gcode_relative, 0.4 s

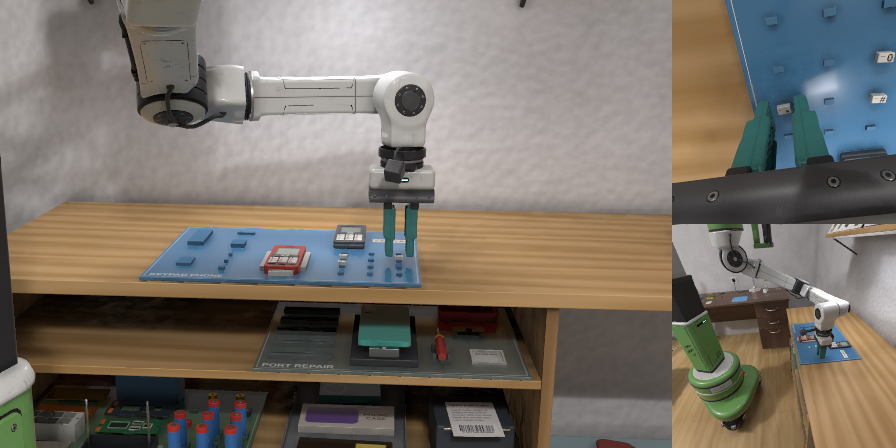R 754 -129 30, 0 0 -100, -34 94 0, 20. Base. Camera -453 -466 366, 91 33 -23, 34 -94 1

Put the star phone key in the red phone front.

G91 G1 X0.3 Y-0.1 Z-3.2 A0.0 B0.0 C0.0 S15.8
